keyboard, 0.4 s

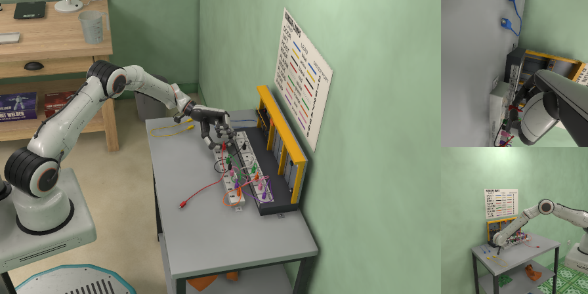R 67 1181 1367, 36 46 -82, 92 -4 38, 0, tips 25 52 154, 26 80 156, 9 64 89, -15 62 79, -31 59 72. Base. Camera 2033, 3 65 76, 100 -4 0

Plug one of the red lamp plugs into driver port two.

> f8 s1 i1 l2 thumb 0 3 -2 index 0 -3 -2
